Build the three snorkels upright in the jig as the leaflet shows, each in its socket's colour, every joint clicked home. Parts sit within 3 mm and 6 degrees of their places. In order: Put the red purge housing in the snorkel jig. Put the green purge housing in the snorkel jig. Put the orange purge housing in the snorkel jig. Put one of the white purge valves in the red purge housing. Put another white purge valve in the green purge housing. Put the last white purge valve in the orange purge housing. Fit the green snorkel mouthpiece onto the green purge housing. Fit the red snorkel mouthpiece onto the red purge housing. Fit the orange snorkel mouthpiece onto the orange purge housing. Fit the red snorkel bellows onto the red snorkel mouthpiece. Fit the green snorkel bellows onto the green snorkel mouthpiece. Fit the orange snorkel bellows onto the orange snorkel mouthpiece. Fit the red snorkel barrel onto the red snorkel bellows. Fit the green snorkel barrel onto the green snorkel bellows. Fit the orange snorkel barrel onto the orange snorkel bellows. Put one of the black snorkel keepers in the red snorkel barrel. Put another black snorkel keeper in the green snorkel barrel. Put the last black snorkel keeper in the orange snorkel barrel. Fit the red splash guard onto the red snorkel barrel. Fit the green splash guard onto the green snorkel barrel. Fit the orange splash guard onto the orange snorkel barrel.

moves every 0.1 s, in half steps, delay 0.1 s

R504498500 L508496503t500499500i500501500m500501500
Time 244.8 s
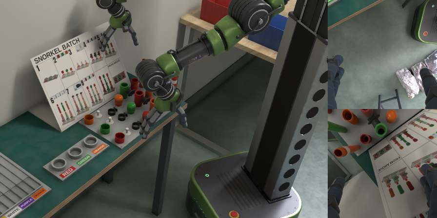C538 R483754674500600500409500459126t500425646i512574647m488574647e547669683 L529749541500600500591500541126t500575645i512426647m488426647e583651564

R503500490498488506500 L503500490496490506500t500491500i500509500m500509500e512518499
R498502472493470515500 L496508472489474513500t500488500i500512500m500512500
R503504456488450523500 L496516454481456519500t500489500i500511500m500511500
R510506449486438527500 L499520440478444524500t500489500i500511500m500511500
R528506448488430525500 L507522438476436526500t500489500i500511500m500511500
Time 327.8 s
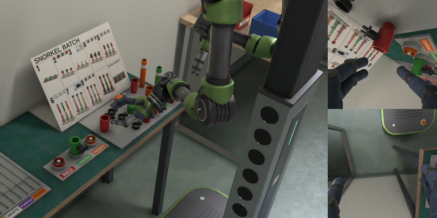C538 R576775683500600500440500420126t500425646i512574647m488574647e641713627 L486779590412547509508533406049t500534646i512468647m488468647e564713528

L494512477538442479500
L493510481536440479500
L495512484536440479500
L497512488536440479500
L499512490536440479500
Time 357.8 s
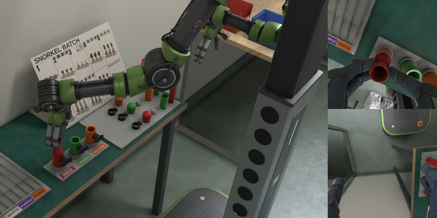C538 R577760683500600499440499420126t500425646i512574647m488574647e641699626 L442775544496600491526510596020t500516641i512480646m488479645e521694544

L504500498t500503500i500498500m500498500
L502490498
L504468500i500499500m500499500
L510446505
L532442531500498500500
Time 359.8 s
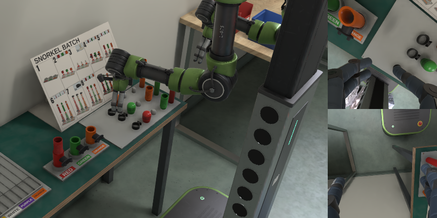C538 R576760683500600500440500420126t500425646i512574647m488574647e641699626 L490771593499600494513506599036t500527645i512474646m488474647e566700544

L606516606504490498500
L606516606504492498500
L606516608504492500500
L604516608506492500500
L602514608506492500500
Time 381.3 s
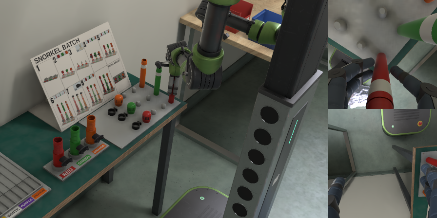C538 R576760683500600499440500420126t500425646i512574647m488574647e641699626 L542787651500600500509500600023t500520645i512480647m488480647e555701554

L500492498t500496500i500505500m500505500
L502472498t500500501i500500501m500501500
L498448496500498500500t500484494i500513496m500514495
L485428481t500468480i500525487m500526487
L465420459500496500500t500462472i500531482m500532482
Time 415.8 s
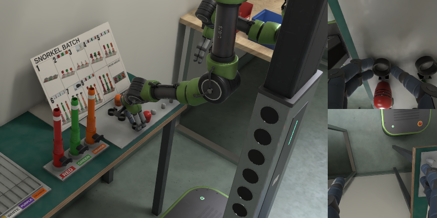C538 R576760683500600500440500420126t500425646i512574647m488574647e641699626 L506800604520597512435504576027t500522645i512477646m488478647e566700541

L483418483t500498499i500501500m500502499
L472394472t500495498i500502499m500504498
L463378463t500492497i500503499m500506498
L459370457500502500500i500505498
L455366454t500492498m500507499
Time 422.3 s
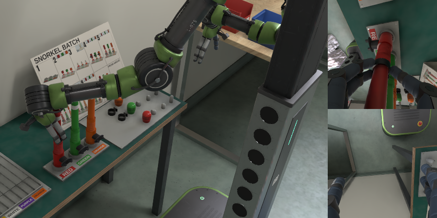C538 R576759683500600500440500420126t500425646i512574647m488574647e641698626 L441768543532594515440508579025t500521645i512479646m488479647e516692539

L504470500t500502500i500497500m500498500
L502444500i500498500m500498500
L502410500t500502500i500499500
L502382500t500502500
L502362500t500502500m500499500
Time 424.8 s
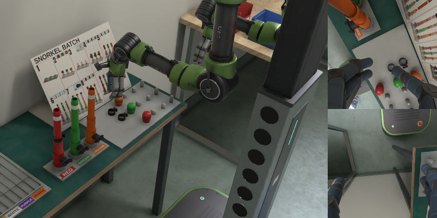C538 R576760683500600500440500420126t500425646i512574647m488574647e641699626 L482762602491599491462505592033t500525645i512475646m488476647e565700542

L547624562497508514500
L544612556499508514500
L536598547499508512500
L527580534
L517562519
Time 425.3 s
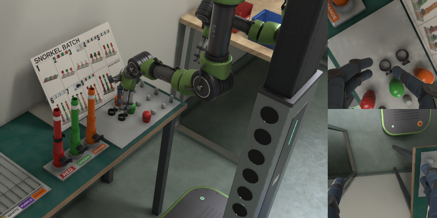C538 R576760683500600500440500420126t500425646i512574647m488574647e641699626 L491786614481598489467505594033t500525645i512475646m488476647e561701543

L509540509
hold
hold
L502502500
hold
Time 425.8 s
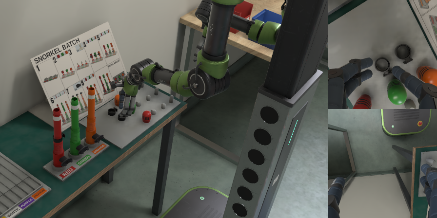C538 R576760683500600499440500420126t500425646i512574647m488574647e641699626 L492793616480597489467504594033t500525645i512475646m488476647e559701545

hold
L500514500t500502500i500498500m500498500
L498530500500500502500
L498540500
L498540500
L500528498
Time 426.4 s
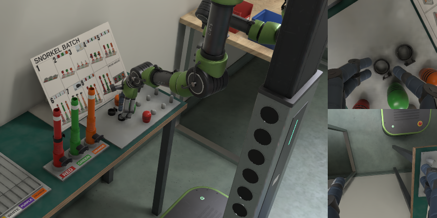C538 R576760683500600500440500420126t500425646i512574647m488574647e641699626 L492797617480597489467504594036t500527645i512474646m488474647e557701547

hold
hold
hold
hold
Lt500496500i500503500m500504500
Li500504500m500505500
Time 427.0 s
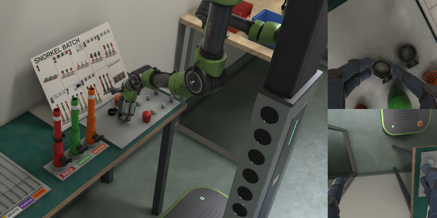C538 R577760683500600500440500420126t500425646i512574647m488574647e641698626 L492800617480597489467504594036t500527645i512474646m488474646e556701548

L502498500t500495500
L500492498t500496500i500504500m500505500
L498472496t500496500i500504500m500505500
L493446487t500499500
L484416473t500499500i500500501m500501500
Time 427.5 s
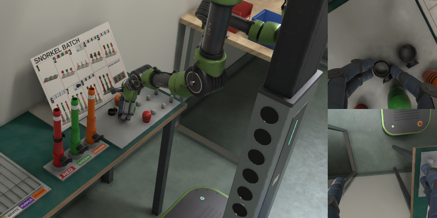C538 R576760683500600499440500420126t500425646i512574647m488574647e641699626 L492800616480597489467504594027t500522645i512478646m488478647e556701548

L475396456498500500500t500495498i500502499m500503499
L466380445t500491497i500504498m500505498
L463372439i500506498m500506498
L459368437t500492498m500507498
L459368435
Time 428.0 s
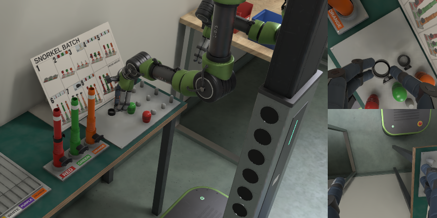C538 R577760683500600499440500420126t500425646i512574647m488574647e641699626 L487781609480597489467504594024t500520645i512479646m488479647e563701541

L459368435
L459368435
L459366435
L457368432
L455372428
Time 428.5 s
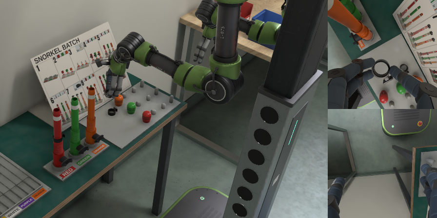C538 R576760683500600499440500420126t500425646i512574647m488574647e641699626 L479756597480597489467504594024t500520645i512479646m488479647e569700540

L450380422
L441400407498500500500
L434424395
L427450384
L425468382
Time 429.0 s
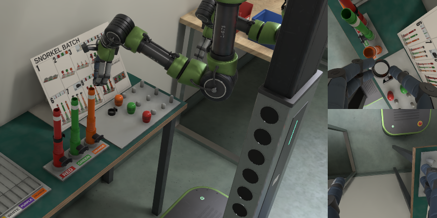C538 R576760683500600499440500420126t500425646i512574647m488574647e641699626 L469734582480597489467504594024t500520645i512479646m488479647e565701546

L430480390496500500500
L439490403
L457506431
L473518456
L488520477
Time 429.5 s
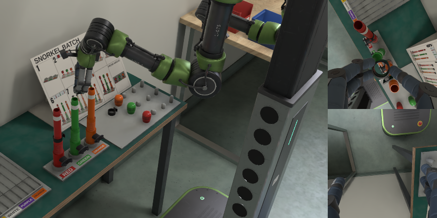C538 R576760683500600500440500420126t500425646i512574647m488574647e641699626 L456731562480597488468506594024t500520645i512479646m488479647e555701549

hold
hold
hold
hold
hold
L504506500500508500500
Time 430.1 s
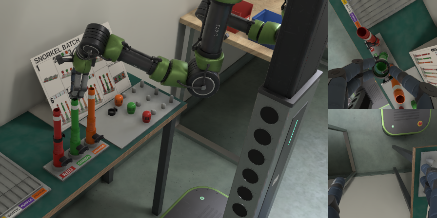C538 R576760683500600500440500420126t500425646i512574647m488574647e641699626 L454733560480597487468506594024t500520645i512479646m488479647e554701549

L504512500498516500500
L504518498498516498500
L504518498
L502518498
L502522500
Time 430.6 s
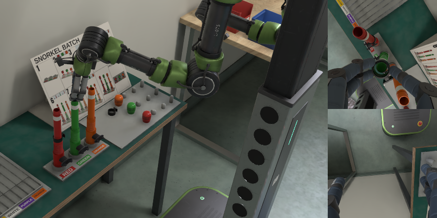C538 R576760683500600500440500420126t500425646i512574647m488574647e641699626 L454736560480597488474507596024t500520645i512479646m488479647e554701549

L502534500502502502500
L504546498504500504500
L504558498507500509500
L506566496511500515500
L506570496515500519500
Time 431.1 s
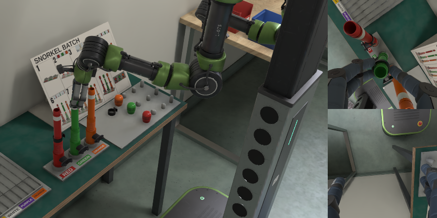C538 R576760683500600500440500420126t500425646i512574647m488574647e641699626 L454744560478597490475505597024t500520645i512479646m488479647e556701549

L506572494514500521500
L506572496515500519500
L506570496513500515500
L504570498
L504568498
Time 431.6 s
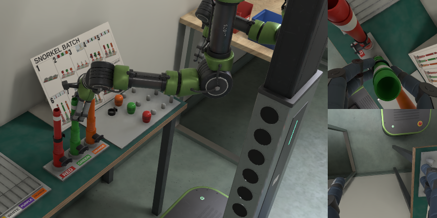C538 R577759683500600500440500420126t500425646i512574647m488574647e641698626 L455757559467594499475493597024t500520645i512479646m488479646e563701549

L502562498
L502550498500500502500
L502534500
hold
L502508500
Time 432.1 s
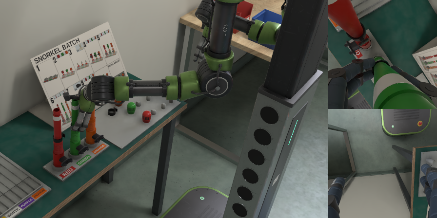C538 R576760683500600500440500420126t500425646i512574647m488574647e641699626 L455767559465594499475492597024t500520645i512479646m488480646e563701549

hold
hold
hold
Lt500495499i500504499m500505499
L500498500t500498500i500501500m500502500
Lt500501500i500499500m500499500
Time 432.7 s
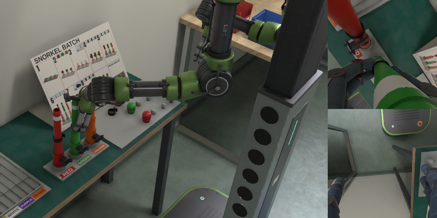C538 R576760683500600500440500420126t500425646i512574647m488574647e641699626 L455768559465594499476492597024t500521645i512479646m488480646e563701549

L500492500t500502500i500498500m500498500
L500470498t500503500i500497500m500497500
L500442498
L502406498
L502380500t500501500
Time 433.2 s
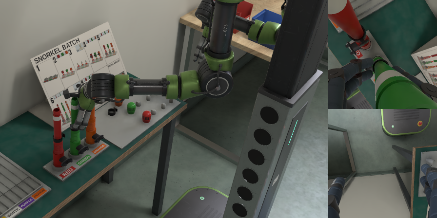C538 R576760683500600500440500420126t500425646i512574647m488574647e641699626 L455763559465594499476491597031t500524646i512476646m488477646e564701549

L502360500t500501500
L504354504500498498500m500499500
L514366529501494492500t500501500
L525390560501488484500
L539430595502482474500
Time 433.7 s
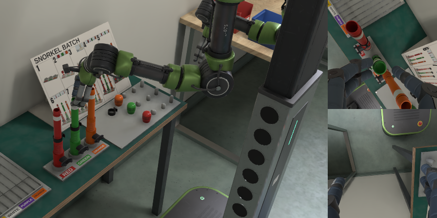C538 R576760683500600500440500420126t500425646i512574647m488574647e641699626 L455738561467594499474492596032t500525646i512476646m488476647e564701549

L547466618504478468500
L552500630507476466500
L552524632507476466500
L549556622506478468500
L544586608508480473500
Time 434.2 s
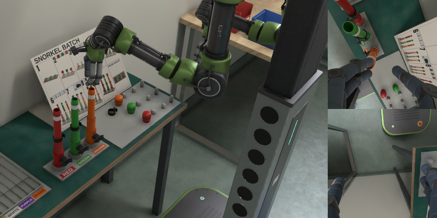C538 R576760683500600500440500420126t500425646i512574647m488574647e641699626 L464734583487599498459496591033t500526646i512476646m488475647e561701548

L539608593508482475500
L536620585508484479500
L534624581508484481500
L534626579508484481500
L534628577508484481500
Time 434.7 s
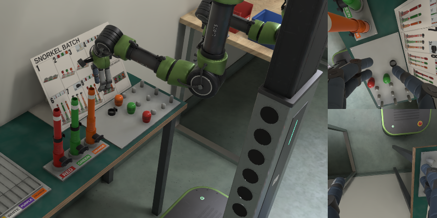C538 R576760683500600500440500420126t500425646i512574647m488574647e641699626 L472755601503600501449500586033t500526646i512476646m488475647e557701548

L534626577510486481500
L534626575509486483500
L533622573509486483500
L529610566509486485500
L526596556507488487500
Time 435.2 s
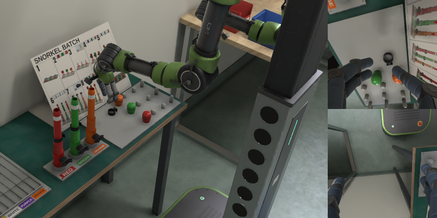C538 R576760683500600500440500420126t500425646i512574647m488574647e641699626 L478779616515599507441503581033t500526646i512476646m488475647e551701552

L519580540505492490500
L512564523
L507540511
L504522502
hold
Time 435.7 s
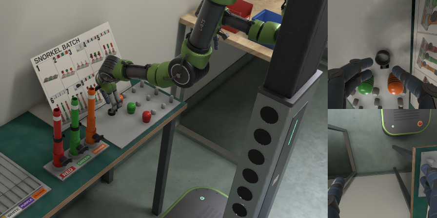C538 R576760683500600500440500420126t500425646i512574647m488574647e641698626 L481793623520597510438505578033t500526646i512476646m488475647e544700558

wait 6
L500498498
hold
hold
L500514498502500500500t500502500i500498500m500499500
L500528498
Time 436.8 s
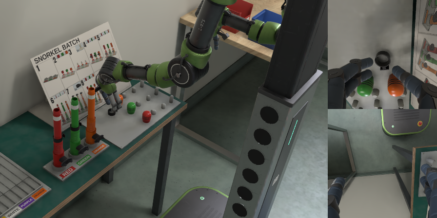C538 R576760683500600500440500420126t500425646i512574647m488574647e641698626 L481793623520597510438505578033t500526646i512476646m488475647e543700558

L500538498
L500538500m500499500
L500526500
L500516498
hold
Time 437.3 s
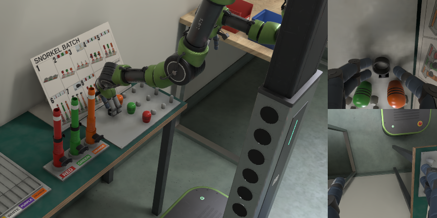C538 R576760683500600500440500420126t500425646i512574647m488574647e641698626 L480799623520597511438504578036t500527646i512474646m488474647e540699560

hold
hold
hold
L500500498t500495500i500503501m500504500
L500498500i500504500m500505500
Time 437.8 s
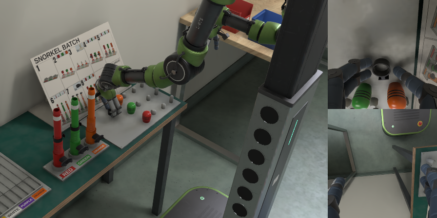C538 R577760683500600500440500420126t500425646i512574647m488574647e641698626 L480800623520597511438504578036t500527646i512474646m488474647e540699560

Lt500495500m500505500
L500494500t500495500i500505500m500505500
L500474496i500505500m500504500
L499450488t500499500i500501500m500501500
L494422471t500496498i500501499m500503498
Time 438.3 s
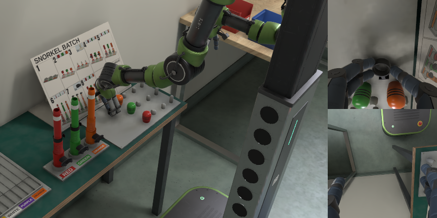C538 R576760683500600499440500420126t500425646i512574647m488574647e641699626 L480799623520597511438504578026t500522646i512479647m488479647e540699560

L488404453t500493497i500503499m500506498
L483388438t500492497i500504499
L479382430i500505499m500507498
L479378428t500493498m500508498
L479378428i500506498
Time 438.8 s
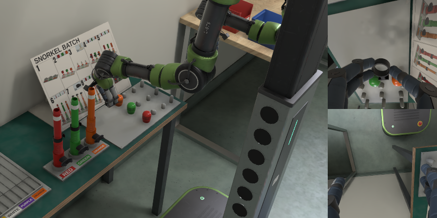C538 R577760683500600499440500420126t500425646i512574647m488574647e641698626 L477780614520597512438503578024t500520645i512479646m488479647e549701553

L480376426498502498500
L480376426
L480376426
L480378426
L478378426
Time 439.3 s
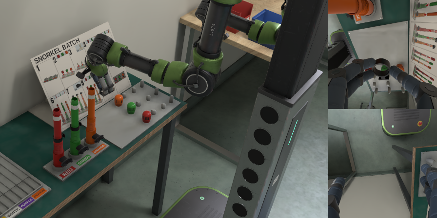C538 R576760683500600499440500420126t500425646i512574647m488574647e641699626 L473759601520597511438504578023t500520645i512480646m488479647e553701550

L478380424
L476386420
L476400416
L477424414498502498500
L476448418
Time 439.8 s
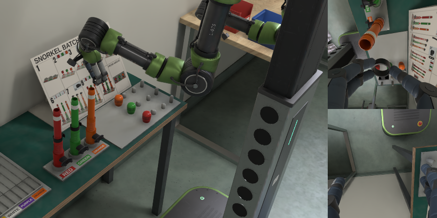C538 R576760683500600499440500420126t500425646i512574647m488574647e641699626 L469737587520597511438504578023t500520645i512480646m488479647e551701550

L483480436
L489506459498500500500t500494498i500504499m500507498
L496514480t500495499i500503499m500506498
L501512490
hold
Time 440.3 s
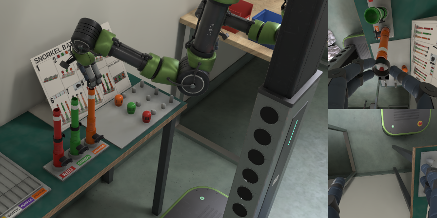C538 R576759683500600500440500420126t500425646i512574647m488574647e641699626 L465733575521597510439505579024t500520645i512480646m488479646e547701549

hold
hold
hold
L502506500500502500500
L502512498502502500500
L502518498
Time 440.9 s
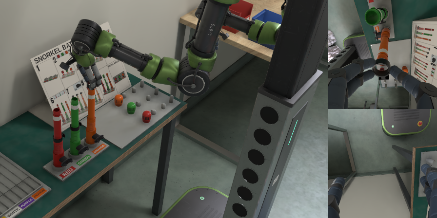C538 R576760683500600500440500420126t500425646i512574647m488574647e641699626 L465734575521597510439505579024t500521645i512480646m488479646e547701549

L502520498
L502522498
L502524498
L502534498
L502548500498500498500
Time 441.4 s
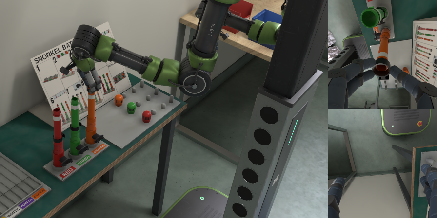C538 R576760683500600500440500420126t500425646i512574647m488574647e641698626 L465738575521597511439505579024t500521645i512480646m488479646e548701549

L502560500497500492500
L500566500497500486500
L498568500496500480500
L498570500496500478500
L498572500496500480500
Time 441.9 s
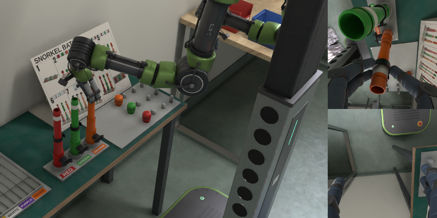C538 R576760683500600500440500420126t500425646i512574647m488574647e641699626 L465749575529595509440511579024t500521645i512480646m488479646e546701550

L498572500497500484500
L500570500
L502566500
L502560500
L504548498
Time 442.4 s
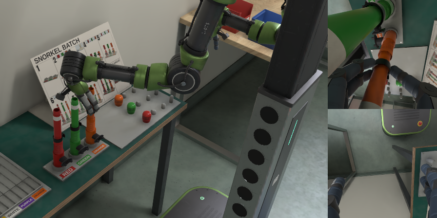C538 R576759683500600500440500420126t500425646i512574647m488574647e641698626 L464763575538592507441518579024t500521645i512480646m488479646e540700550

L502532498
hold
hold
hold
Lt500494498m500507498
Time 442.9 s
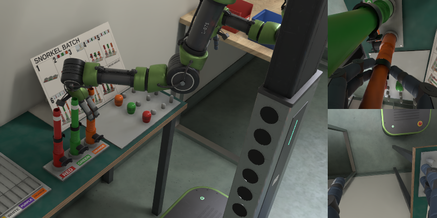C538 R576760683500600500440500420126t500425646i512574647m488574647e641698626 L464768575537593507441517579024t500520645i512480646m488479646e539700550

Lt500493498
Lt500494498m500506498
L502500500t500498500i500501500m500502500
L502498500t500501500i500499500m500499500
L502496500t500503500i500498500m500498500
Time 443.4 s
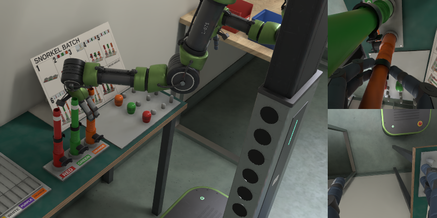C538 R576760683500600500440500420126t500425646i512574647m488574647e641698626 L464768575537593507441517579024t500520645i512479646m488478647e539700550

L502492500t500504500i500497500m500497500
L502470500
L502444500i500499500m500499500
L502412500t500502500
L502386498i500499500
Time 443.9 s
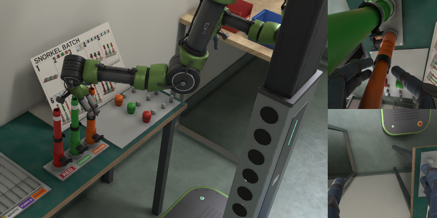C538 R576759683500600500440500420126t500425646i512574647m488574647e641699626 L464763575537593507441517579031t500524645i512476646m488476647e540700550

L502366498
L508360503
L527380518498504504500
L549414536497508508500
L574472554497514514500
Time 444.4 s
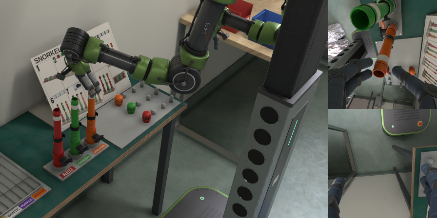C538 R576760683500600500440500420126t500425646i512574647m488574647e641698626 L465742576536593507441517579033t500526645i512476646m488476647e540700550

L587524567499516516500
L595562571499516518500
L595582571499516518500
L595590571498516520500
L595594571500516520500
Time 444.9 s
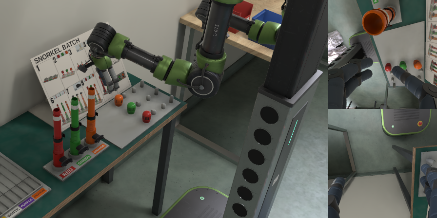C538 R577760683500600500440500420126t500425646i512574647m488574647e641698626 L481746589526597502448513584033t500526645i512476646m488476647e556701549

L595596570500516520500
L595594570502516520500
L595594570502516520500
L595594570502516520500
L593592569502516520500
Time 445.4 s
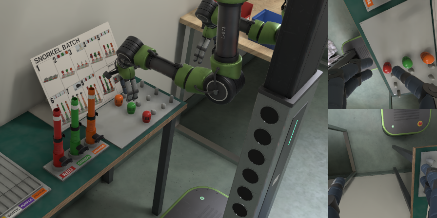C538 R576760683500600500440500420126t500425646i512574647m488574647e641699626 L499764603513599499456507590033t500526645i512476646m488476647e570700540

L589590567503516518500
L582584560503514516500
L568574551503512514500
L549564536503508510500
L530552522504506506500
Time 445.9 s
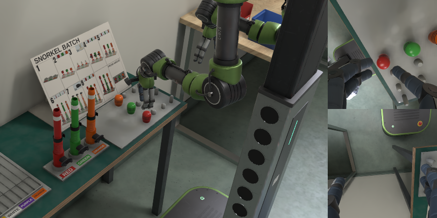C538 R576760683500600500440500420126t500425646i512574647m488574647e641699626 L513779613503600499464502593033t500526645i512476646m488476647e568699532

L515536511
L508520505
hold
hold
hold
